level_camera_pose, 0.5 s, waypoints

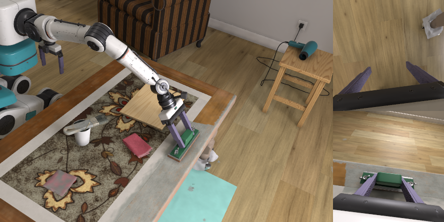R 208 979 968, 53 79 -30, -49 0 -87, 79. L -543 1154 1639, 0 100 0, 88 0 -48, 128. Base. Camera 1528, 8 65 76, 99 -12 0
R552745492553579470451500413079 L364789660500600500588500452128 B500500500

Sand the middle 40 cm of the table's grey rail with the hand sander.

R549750490551581471451500413069 B500500502
